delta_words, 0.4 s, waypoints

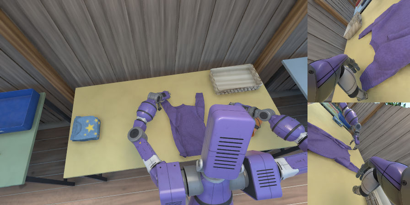R 476 1039 496, -9 93 35, -85 -26 46, 25, tips 15 27 124, 21 67 125, 4 67 125, -13 68 121. L 12 1127 655, -16 95 26, -85 0 -53, 67, tips 15 -6 125, 21 -88 125, 4 -87 125, -12 -88 122. Base. Camera 1943, -5 87 49, 100 6 0

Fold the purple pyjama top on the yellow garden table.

R right 0t500500500i500500500m500500501 L down 19 tipaway 1 tipright 1t500500500i500500500r500500500 B500500500
